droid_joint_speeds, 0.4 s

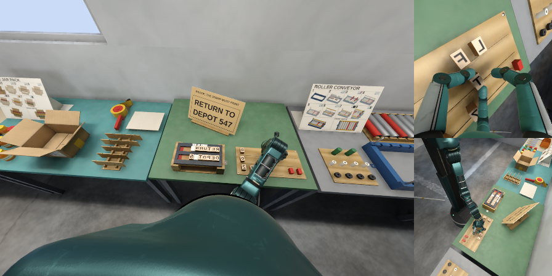R joints 23 25 88 12 -79 106, 555 -251 862, 12 -53 -84, -76 -59 27, 36, tips 0 -26 153, 23 13 152, -23 13 153. Torso joints 668. Base. Camera 101 20 1554, 57 16 -81, 27 -96 0

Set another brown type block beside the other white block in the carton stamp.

[0.00, 0.00, 0.00, 0.00, 0.00, 0.00, 0.87, 0.000, 0.014, -0.006, -0.017, -0.010, -0.007, 0.020, -0.013, -0.009, 0.000, 0.000, 0.000, 0.000]
